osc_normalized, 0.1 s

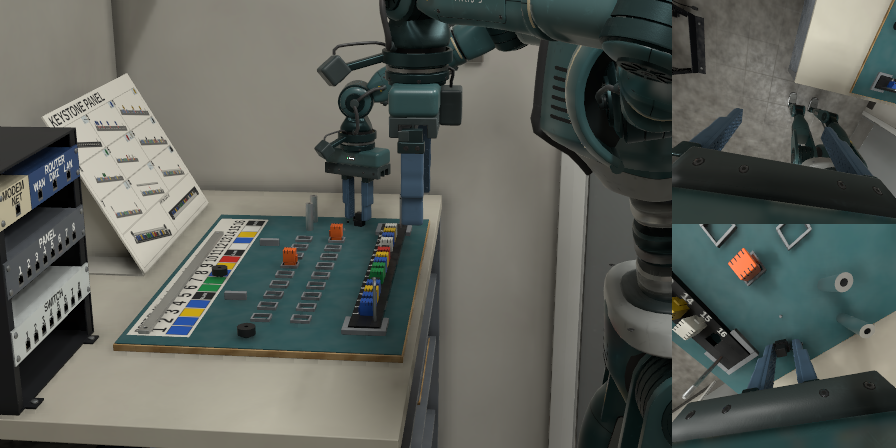R 456 -519 917, 0 0 -100, 92 -40 0, 24. L 292 297 1180, 0 0 -100, 0 -100 0, 110. Base. Camera 216 1381 1487, 14 -95 -30, -99 -14 -2

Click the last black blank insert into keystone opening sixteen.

[0.000, 0.000, 0.000, 0.000, 0.000, 0.000, 1.00, 0.000, 0.000, 0.000, 0.000, 0.000, 0.000, -1.00, 0.000, 0.000, 0.000]
